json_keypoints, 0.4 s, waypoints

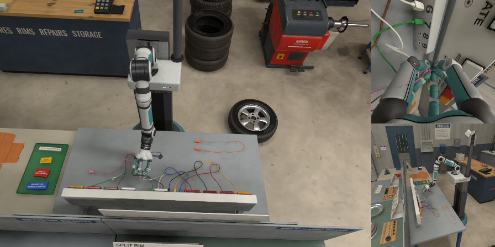R 661 16 1009, 81 -14 -57, 36 -65 67, 5, tips 0 -15 145, 6 -5 141, 6 5 141, -4 9 142, -14 5 143. Base. Camera 1194 248 2393, -55 1 -84, -4 100 4
{"arm": {"points": [563.9, 32.7, 1077.3, 656.6, 24.6, 1000.5, 665.6, 8.2, 1017.2], "thumb": [0.0, -14.9, 145.4], "index": [5.7, -5.5, 141.3], "middle": [5.7, 4.6, 140.7], "ring": [-3.6, 8.7, 142.1], "little": [-13.8, 4.8, 143.4]}, "base": [0.0, 0.0, 0.000]}

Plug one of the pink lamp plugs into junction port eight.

{"arm": {"points": [581.8, 56.8, 1002.5, 674.3, 52.3, 924.4, 686.0, 31.1, 946.3], "thumb": [0.0, 9.7, 128.5], "index": [-17.2, 5.7, 120.4], "middle": [-9.5, -12.7, 121.1], "ring": [10.5, -13.9, 120.2], "little": [18.1, 3.7, 119.0]}}
